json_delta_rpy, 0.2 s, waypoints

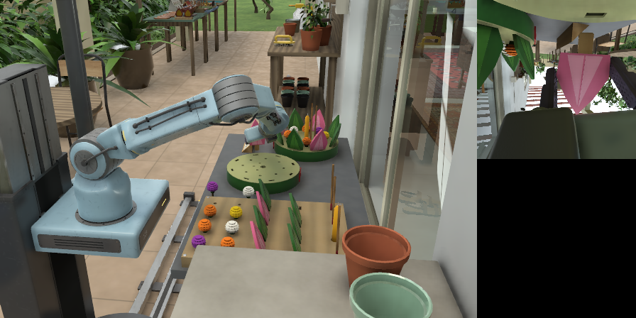R 476 419 74, -17 78 -60, -91 -36 -22, 61. Base. Camera 576 -1049 629, -12 91 -40, 99 13 -1

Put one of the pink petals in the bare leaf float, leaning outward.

{"arm": {"position": {"x": -4.4, "y": -4.7, "z": -8.1}, "rotation": {"roll": 0.5, "pitch": 0.1, "yaw": 0.5}}, "base": {"forward": 0.0, "left": 0.1, "turn_left": 0.0}}
